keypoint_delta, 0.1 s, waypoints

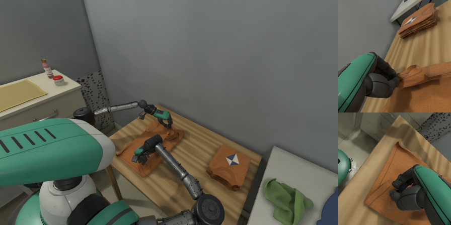R -116 756 499, 13 98 -12, -76 18 63, 0, tips 18 51 120, 21 61 126, 4 54 124, -13 51 122, -28 53 109. L 10 723 747, 31 95 -6, -93 32 17, 0, tips 17 -51 120, 17 -61 127, 5 -46 121, -12 -49 122, -27 -51 109. Base. Camera 812, 2 63 78, 100 -3 0

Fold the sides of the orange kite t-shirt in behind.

R488514508510496493510498493t502522487i499476490m500494496r500501500l500501500 L478529515512497497511495496t502478487i503526489m500501500r500499500l500500500 B500500500
